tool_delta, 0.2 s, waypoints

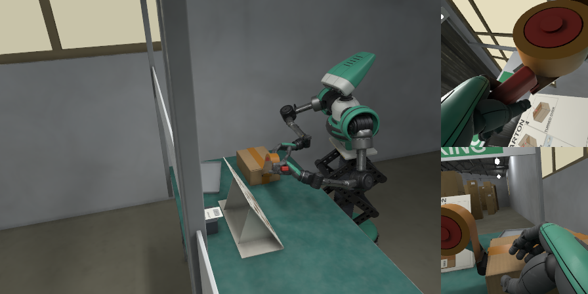R 301 898 1610, -50 53 -69, -85 -47 25, 34, tips 15 22 124, 21 71 125, 4 71 125, -13 72 121, -27 74 109. L 211 823 1330, -96 23 -12, 26 74 -62, 0, tips 39 -58 119, 21 -45 92, 6 -31 80, -9 -28 73, -21 -31 79. Base. Camera 1021, -2 45 89, 100 5 0

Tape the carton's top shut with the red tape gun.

R497497502501500502501t500499500i500500500m500500500r500500500l495493499 L508504502501501496500t486487496i500499498m500501498r500501498l504502496 B500500500
